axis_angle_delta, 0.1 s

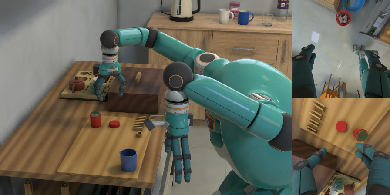R 489 -297 125, 1 -1 -100, 98 21 1, 72, tips 0 -45 145, 12 44 147, -12 44 147. L 424 454 243, 0 0 -100, 0 -100 0, 126, tips 0 75 145, 12 -74 147, -12 -74 147. Base. Camera 720 1471 876, -19 -90 -39, -98 21 0

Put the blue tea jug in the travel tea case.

right position: -0.1 6.5 0.0; rotation: 0.95 0.25 -0.18 0.3; gripper: 7.3; thumb: 0.0 0.0 0.0; index: 0.0 0.0 0.0; middle: 0.0 0.1 0.0
left position: 0.0 0.0 0.0
